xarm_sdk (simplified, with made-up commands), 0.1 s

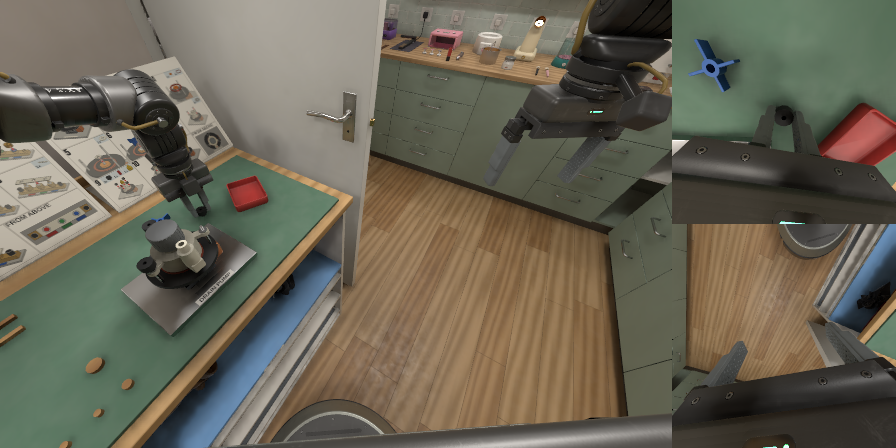R 425 -318 1125, 0 0 -100, 0 100 0, 110. L 625 325 893, 0 0 -100, 69 -73 0, 25. Camera 129 -5 1360, 67 -4 -74, -6 -100 0
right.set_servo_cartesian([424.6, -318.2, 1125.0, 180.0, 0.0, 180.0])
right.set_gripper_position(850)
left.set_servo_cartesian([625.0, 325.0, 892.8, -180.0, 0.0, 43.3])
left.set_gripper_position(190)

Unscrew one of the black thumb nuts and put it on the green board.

right.set_servo_cartesian([424.6, -318.4, 1124.9, 180.0, 0.0, 180.0])
left.set_servo_cartesian([625.1, 323.9, 892.6, -179.9, 0.0, 43.3])
left.set_gripper_position(275)
